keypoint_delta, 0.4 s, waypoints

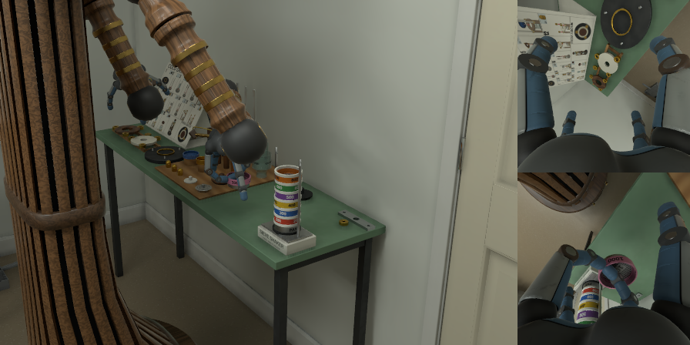R -92 804 1914, 2 100 2, 90 -3 43, 0, tips 0 -8 162, 121 0 176, 0 9 162, -121 0 175. L -456 705 2490, 10 82 56, 25 53 -81, 195, tips 0 110 179, 110 0 179, 0 -110 179, -110 0 179. Base. Camera 951, 0 37 93, 100 0 0

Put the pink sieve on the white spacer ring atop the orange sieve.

R538411392513500505512498507t500506496i500500500m500490492r500500500 L500500499500499501500499501 B500500500
